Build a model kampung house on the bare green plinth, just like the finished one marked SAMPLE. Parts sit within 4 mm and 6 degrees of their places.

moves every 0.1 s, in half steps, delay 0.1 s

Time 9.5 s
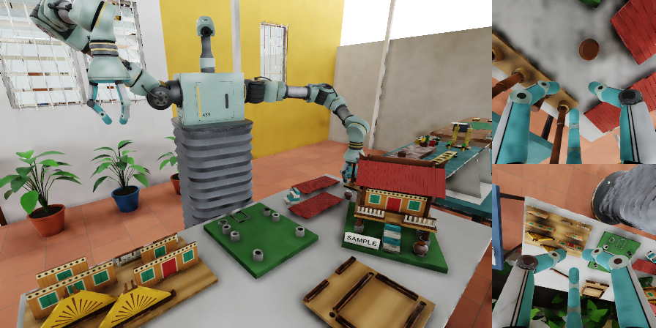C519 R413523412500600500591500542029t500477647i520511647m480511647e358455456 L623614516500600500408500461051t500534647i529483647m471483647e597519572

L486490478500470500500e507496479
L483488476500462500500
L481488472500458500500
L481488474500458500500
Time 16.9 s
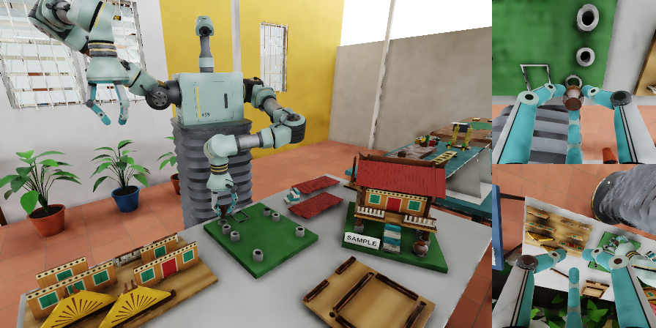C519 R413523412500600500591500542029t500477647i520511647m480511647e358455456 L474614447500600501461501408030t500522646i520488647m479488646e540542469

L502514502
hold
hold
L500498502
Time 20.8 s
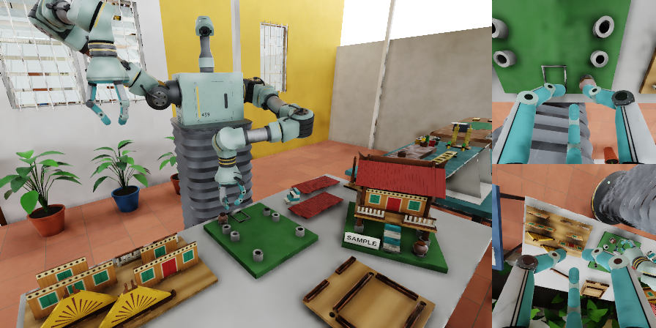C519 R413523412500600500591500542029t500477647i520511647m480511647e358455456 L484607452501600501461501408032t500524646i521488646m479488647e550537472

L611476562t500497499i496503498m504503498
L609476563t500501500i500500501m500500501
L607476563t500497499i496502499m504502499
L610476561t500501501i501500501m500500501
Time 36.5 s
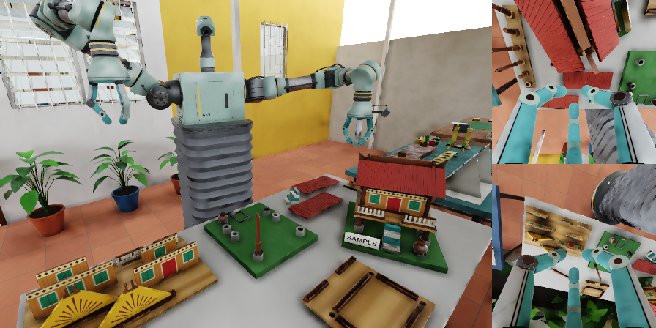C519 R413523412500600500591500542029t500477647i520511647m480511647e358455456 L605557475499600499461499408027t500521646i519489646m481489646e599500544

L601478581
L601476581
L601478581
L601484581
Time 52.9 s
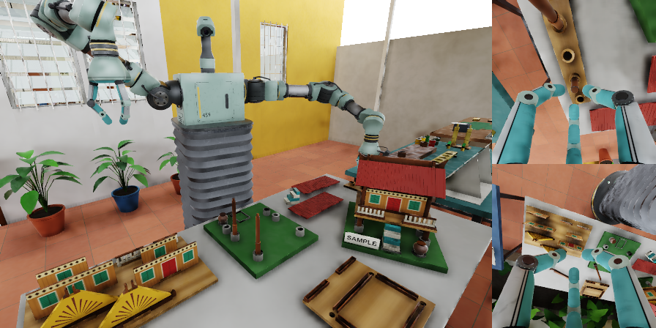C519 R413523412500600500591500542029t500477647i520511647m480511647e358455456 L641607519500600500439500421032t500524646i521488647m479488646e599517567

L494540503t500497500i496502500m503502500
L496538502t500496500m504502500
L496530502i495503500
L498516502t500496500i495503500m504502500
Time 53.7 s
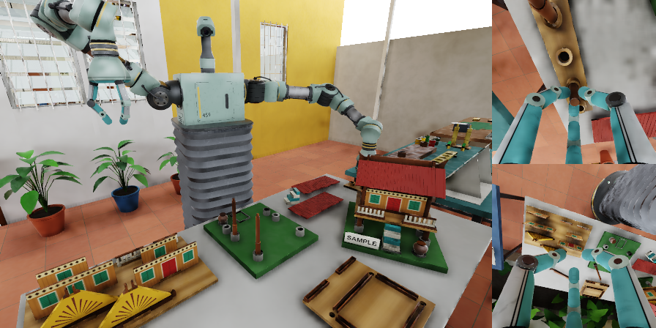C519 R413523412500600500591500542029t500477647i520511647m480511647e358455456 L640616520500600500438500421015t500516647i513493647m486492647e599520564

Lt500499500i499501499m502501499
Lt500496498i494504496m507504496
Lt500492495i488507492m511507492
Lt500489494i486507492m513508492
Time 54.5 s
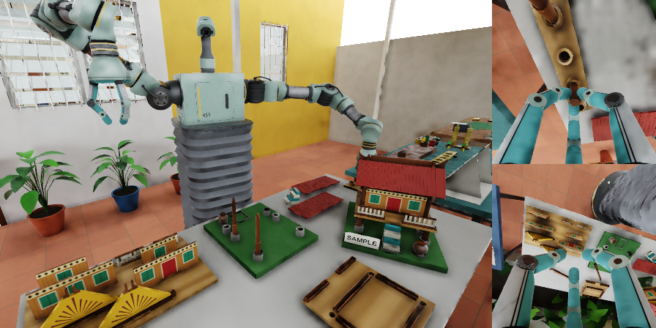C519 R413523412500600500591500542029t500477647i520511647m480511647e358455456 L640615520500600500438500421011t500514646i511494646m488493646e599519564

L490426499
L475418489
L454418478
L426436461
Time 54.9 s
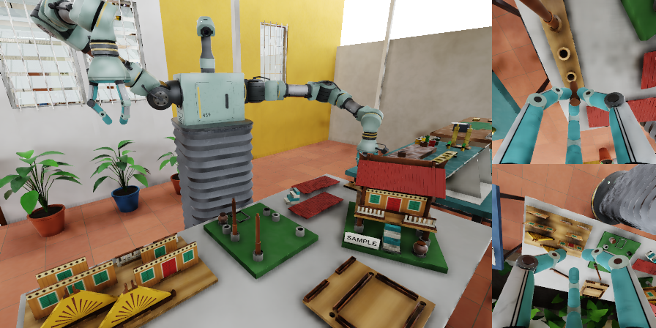C519 R413523412500600500591500542029t500477647i520511647m480511647e358455456 L637602519500600500438500421011t500514646i511494646m488493646e598516570

L403460450
L388484442
L384496440
L382502440
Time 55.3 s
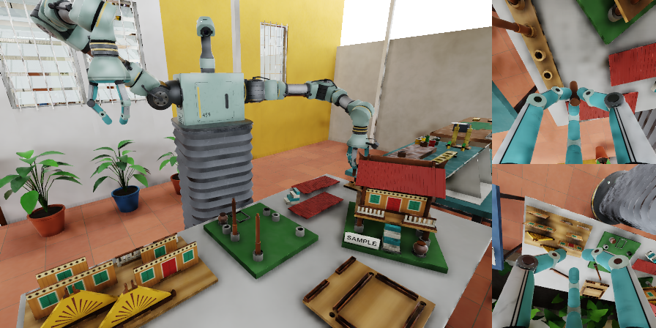C519 R413523412500600500591500542029t500477647i520511647m480511647e358455456 L620595509501600500438501421011t500514646i511494646m488493646e597514573

L382502442e511496455
L382502442e513492443
L384500440
L384502440
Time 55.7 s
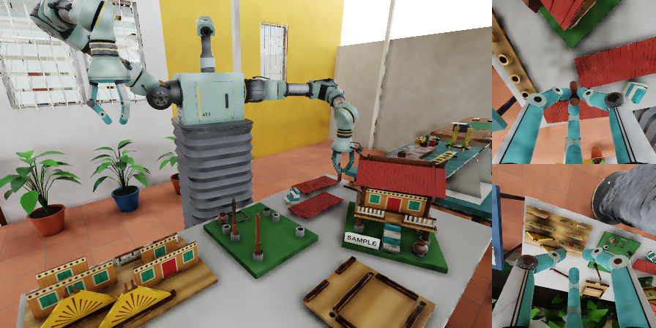C519 R413523412500600500591500542029t500477647i520511647m480511647e358455456 L599596498501600500438501421011t500514646i511494646m488493646e599514566

L384502440
L382502442
L382502442
L382502442e493508388
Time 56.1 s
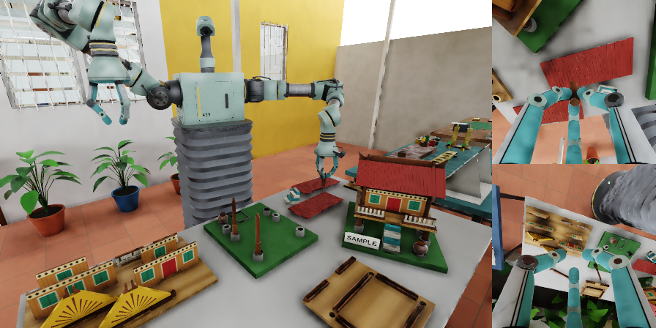C519 R413523412500600500591500542029t500477647i520511647m480511647e358455456 L577597487501600500438501421011t500514646i511494646m488493646e600514551

L384502440e486508382
L384504440e477510374
L384504442
L384502442
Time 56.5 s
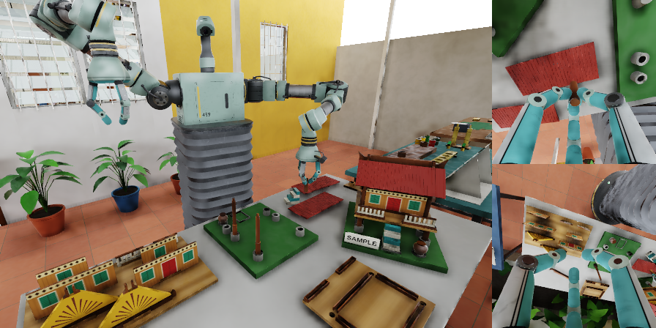C519 R413523412500600500591500542029t500477647i520511647m480511647e358455456 L556598475500600500438501421011t500514646i511494646m488493646e598516530

L384500442
L384502440
L384502440
L384504442
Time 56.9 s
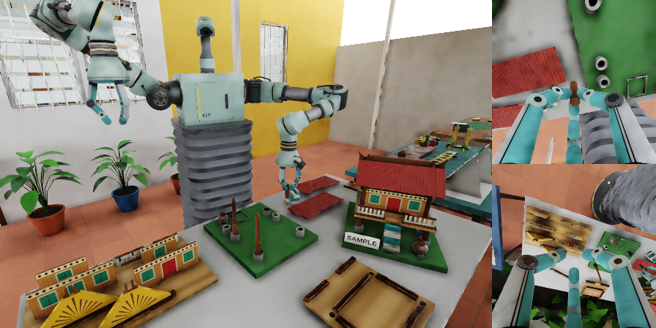C519 R413523412500600500591500542029t500477647i520511647m480511647e358455456 L535599464500600500438501421011t500514646i511494646m488493646e590519507

L386502442
L386502442
L386502442
L384502442i488508492m512506493
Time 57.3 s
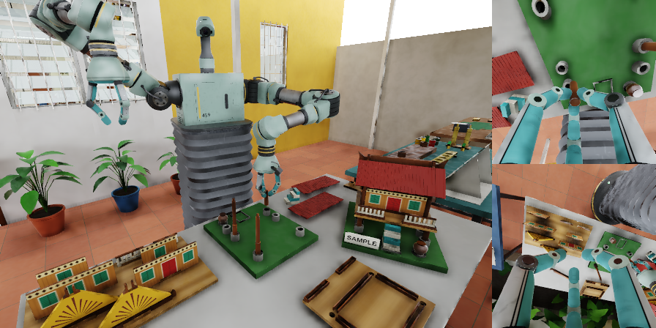C519 R413523412500600500591500542029t500477647i520511647m480511647e358455456 L513600452500600501438501421011t500514646i511494646m488493646e575523487

L386502442
L386502442
L390504445
L403506452
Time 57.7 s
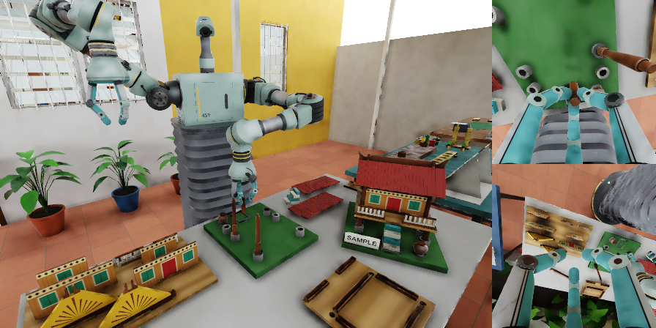C519 R413523412500600500591500542029t500477647i520511647m480511647e358455456 L492601441500600501438501421011t500514646i511494646m489493646e556526472

L424510461
L452520476
L475526489
L492524499
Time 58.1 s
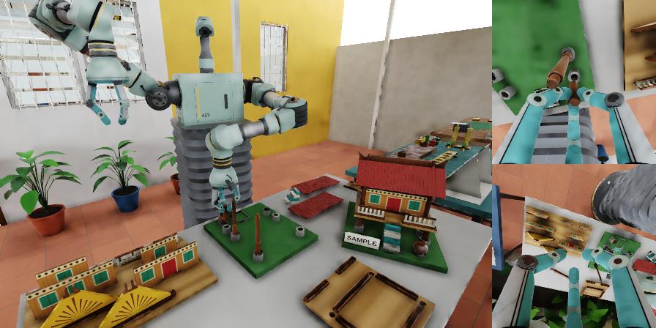C519 R413523412500600500591500542029t500477647i520511647m480511647e358455456 L478604434500600501438501421011t500514646i511494646m489493646e540528465

L500514502
hold
L502500502
hold
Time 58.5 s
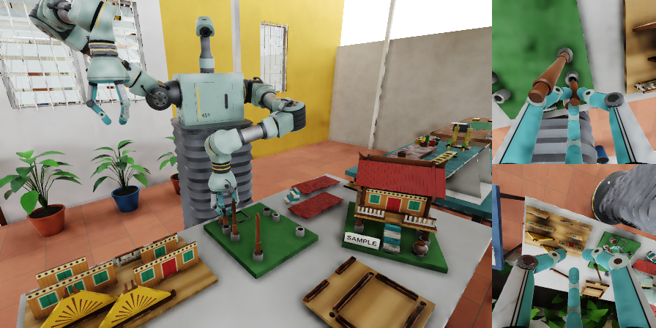C519 R413523412500600500591500542029t500477647i520511647m480511647e358455456 L478607434500600500438500421011t500514646i511494646m489493646e539531465

hold
hold
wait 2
L503498504
Li487507493m511507494
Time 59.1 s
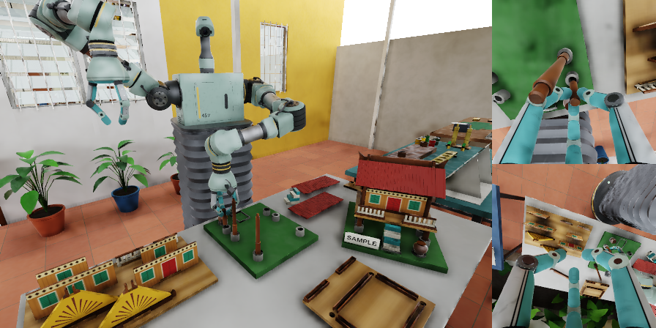C519 R413523412500600500591500542029t500477647i520511647m480511647e358455456 L478607434500600500438500421011t500514646i511494646m489493646e539531465

L503498504
hold
L502498504
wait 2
L506500501498500504500
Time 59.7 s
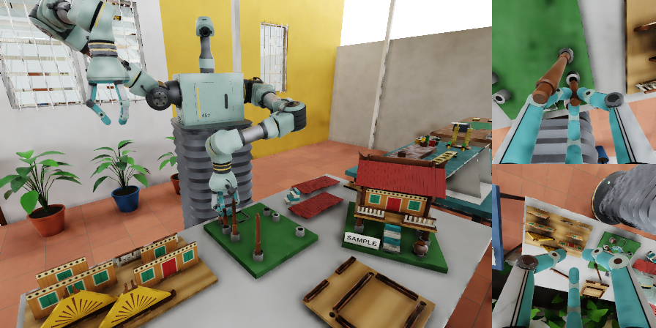C519 R413523412500600500591500542029t500477647i520511647m480511647e358455456 L478607434500600500438500421011t500514646i511494646m488493646e539531465

L512504499495500509500
L512512499
L508520503
L502526502
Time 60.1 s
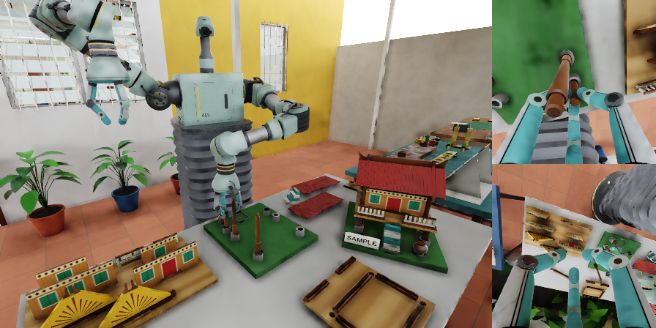C519 R413523412500600500591500542029t500477647i520511647m480511647e358455456 L480609434496600498438496421011t500514646i511494646m488493646e543533467

L500530502
L500524502498500500500
L500514502
hold
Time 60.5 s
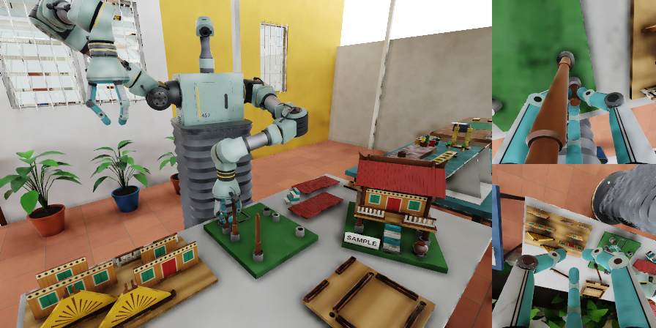C519 R413523412500600500591500542029t500477647i520511647m480511647e358455456 L480614433496600498438496422011t500514646i511494646m488493646e542536467

L502500504
hold
hold
hold
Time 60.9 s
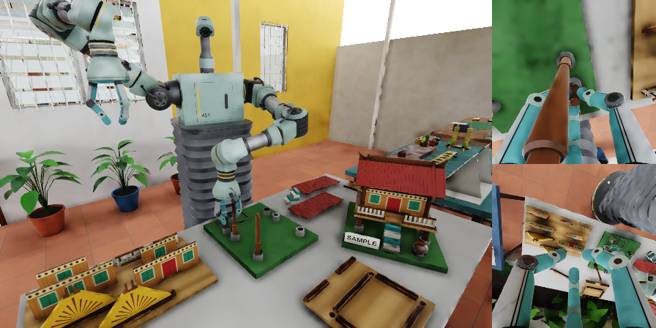C519 R413523412500600500591500542029t500477647i520511647m480511647e358455456 L480615434496600497438496421011t500514646i511494646m488493646e542537467

L502496502t500495498i494504497m506504497
Lt500501500i499500500m501500500
Lt500502500i501499500m499499500
L502494502t500502500i502499500m498499500
L502484504t500503499i503498499m497498499
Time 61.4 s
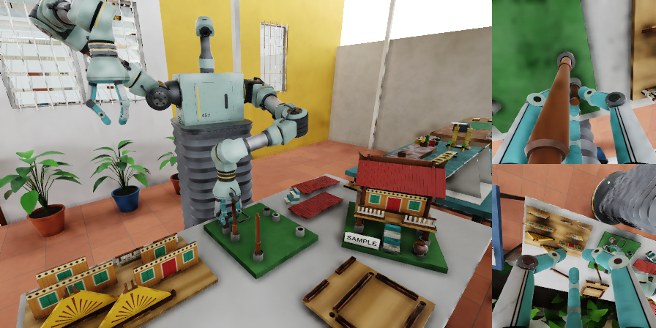C519 R413523412500600500591500542029t500477647i520511647m480511647e358455456 L480614433496600497438496421014t500516646i512493647m487492647e542537467

L502472504t500504500i505497500m496497500
L502456504m496498500
L502444502
L500444502i502499500
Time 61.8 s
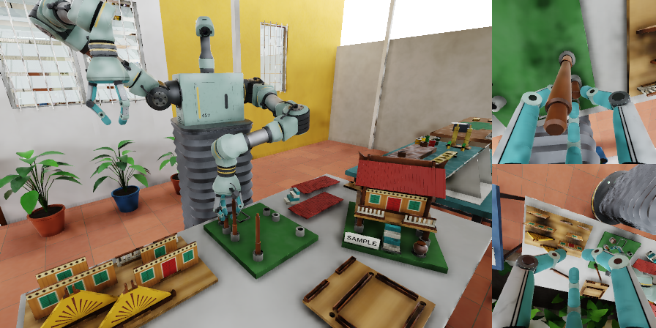C519 R413523412500600500591500542029t500477647i520511647m480511647e358455456 L480609434496600497438495421023t500520646i517490646m483490646e543534467

L500456502
L500474504
L502486502
hold
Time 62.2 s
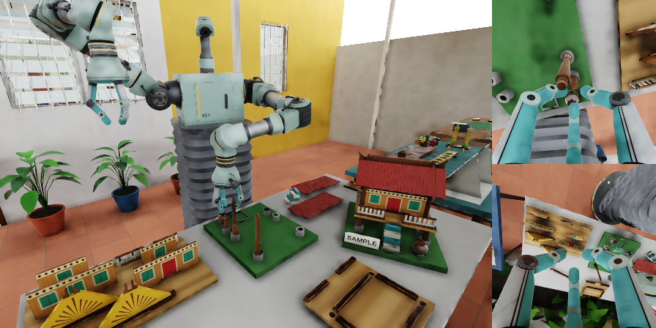C519 R413523412500600500591500542029t500477647i520511647m480511647e358455456 L480602434496600497438495421025t500521646i518490646m482490646e544528466

hold
hold
B499502498
B495510491
B489521480
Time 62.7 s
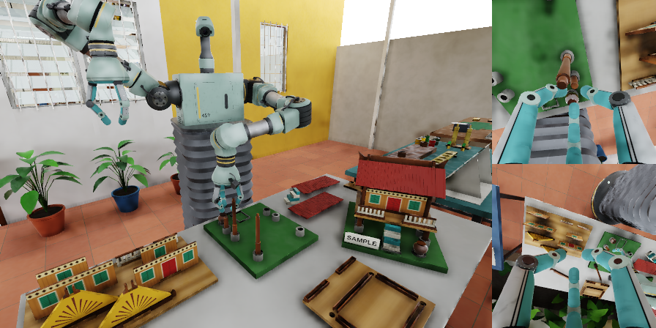C519 R412523412500600500591500542029t500477647i520511647m480511647e358455457 L480602434496600498438496422025t500521646i518490646m482490646e544528466

B483532469
B478541461
B474549454
B472555448
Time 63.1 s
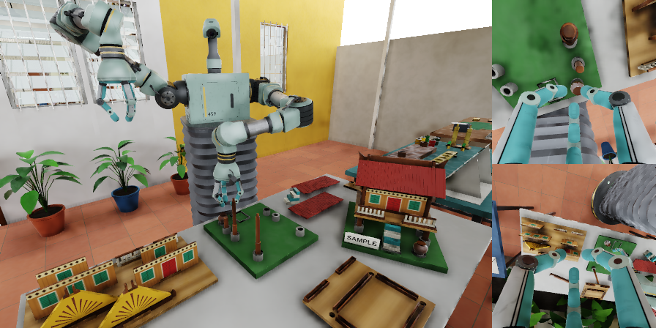C519 R411523430500600500594500533029t500477647i520511647m480511647e360454476 L480602445496600498431496428025t500521646i518490646m482490646e547528470

B471559444
B470561442
B470560443
B472556447
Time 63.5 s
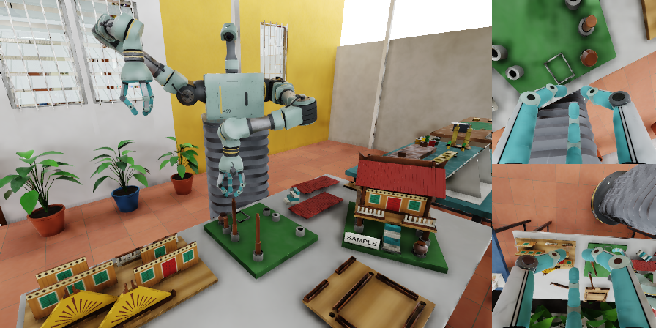C519 R412523460500600500598500517029t500477647i520511647m480511647e370455511 L483602463496600499420496440025t500521646i518490646m482490646e552528477

B475551452
B478543459
B482534467
B487524477
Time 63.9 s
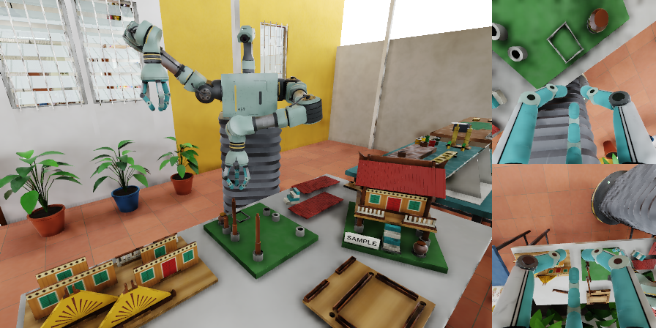C519 R418522484500600500600500504029t500477647i520511647m480511647e382455542 L488602478495600499413495451025t500521646i518490646m482490646e558528483

B493513488
hold
hold
hold
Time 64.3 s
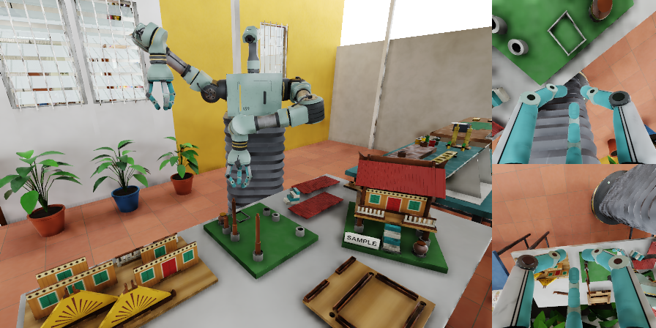C519 R419523489500600500600500501029t500477647i520511647m480511647e387455551 L489602481495600499411495454025t500521646i518490646m482490646e560528484

hold
hold
hold
hold
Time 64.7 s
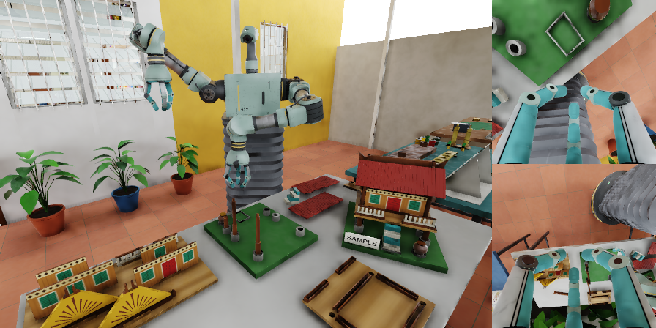C519 R418523489500600500600500501029t500477647i520511647m480511647e387455552 L488602481495600499411496454025t500521646i518490646m482490646e560528484

hold
hold
hold
hold
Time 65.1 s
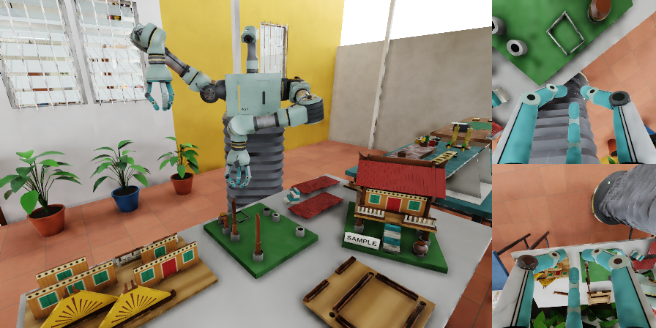C519 R419523489500600500600500501029t500477647i520511647m480511647e387455552 L489602481495600499411496454025t500521646i518490646m482490646e560528484

L517498506500502500500t500506500i504497500m495497500
L537498510500504500500t500508500i506496500m493496500
L567500516500508500500
L588500523500510498500
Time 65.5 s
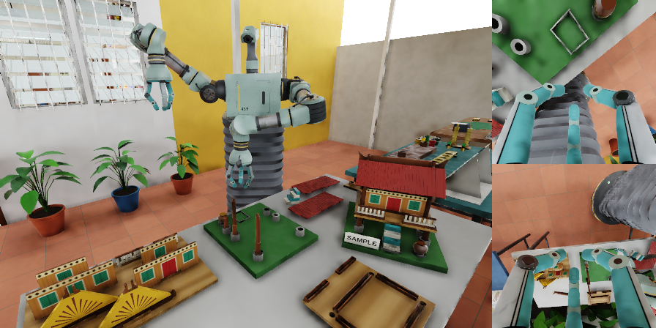C519 R418523489500600500600500501029t500477647i520511647m480511647e387455552 L492602482496600499411496455036t500527646i522487646m477487646e563528484

L608502527498512498500
L617502530498514498500
L621502531500514498500
L623502531500516496500
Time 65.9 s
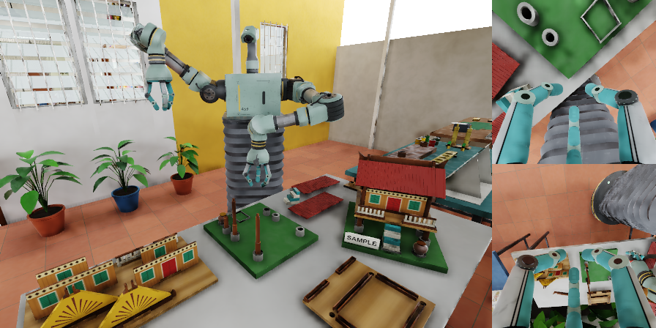C519 R419523489500600500600500501029t500477647i520511647m480511647e387455552 L512603486496600499407496463040t500528646i524486646m475486646e579526485

L623502533500514496500
L623504533500516496500
L621502531500514496500
L617504530502514496500
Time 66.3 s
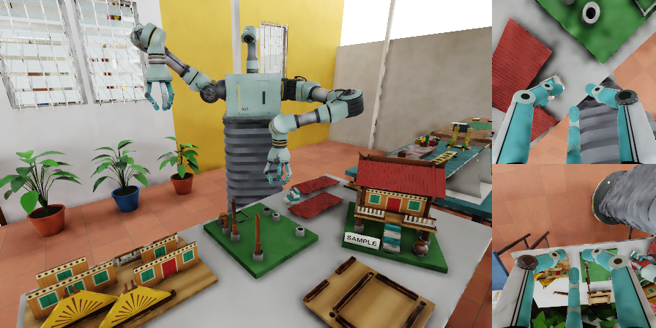C519 R419523489500600500600500501029t500477647i520511647m480511647e387455552 L534604492498600499404498472041t500528646i524486646m475486646e600524491

L604506526502512498500
L584512522500510498500
L553518514
L527524509500504498500
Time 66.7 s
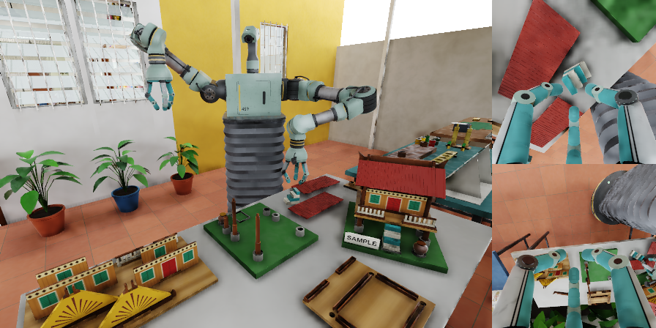C519 R419523489500600500600500501029t500477647i520511647m480511647e387455552 L552606496499600500402499479041t500528646i524486646m475486646e617521501

L510520503
L504514502
hold
hold
